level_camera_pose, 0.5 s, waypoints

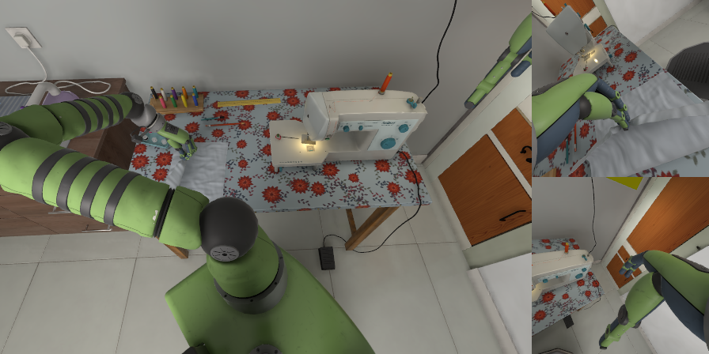R 368 261 339, 0 100 0, 79 0 62, 118, tips 15 -28 141, 23 110 144, 6 110 144. L -303 743 550, -4 100 0, -100 -4 -1, 0, tips 15 -34 146, 23 -44 143, 6 -45 144. Camera 859, 0 85 53, 100 0 0
R592565335500600500579500562118t500500500i500500500m500500500 L424686388496600500400496499000t500500500i500500500m500500500

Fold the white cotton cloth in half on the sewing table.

L443698388499600500400499500000t501490499i499504498m500503499
